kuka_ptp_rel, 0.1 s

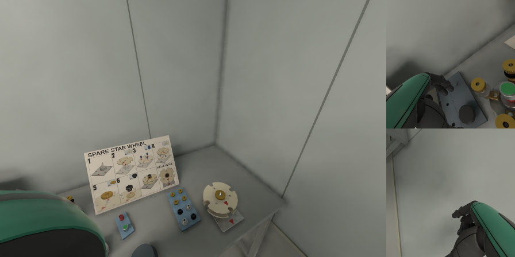R joints -30 23 78 130 68 -87 -45, 211 -566 1134, 17 -33 -93, 98 15 13, 64, tips 15 -7 124, 15 101 125, 6 44 74, -10 41 66, -21 39 60. L joints -33 32 78 77 50 -63 -16, 55 790 955, 1 -1 -100, -56 -83 0, 70, tips 15 -4 125, 24 -89 126, 6 -89 126, -10 -41 66, -22 -39 59. Torso joints 397. Base. Head 28 25. Camera 87 43 1489, 80 42 -43, 47 -88 -1

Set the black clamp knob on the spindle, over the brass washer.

L: PTP_REL {A1 0.69, A2 -0.25, A3 -0.78, A4 -1.34, A5 -0.07, A6 1.39, A7 -0.82}
L: GRIP(69.9)
